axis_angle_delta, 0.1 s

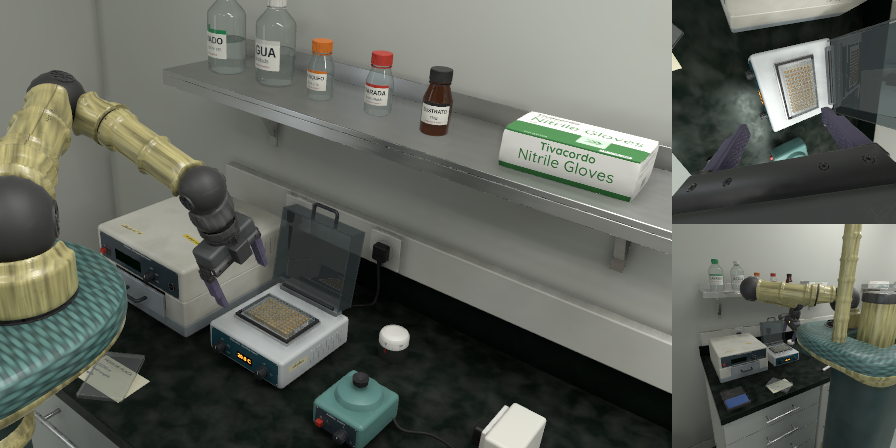R 459 0 1127, 37 -1 -93, 93 1 37, 100. Camera -287 -762 1796, 71 53 -46, 62 -78 6

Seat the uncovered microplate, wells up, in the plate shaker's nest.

position: -0.2 0.1 0.0
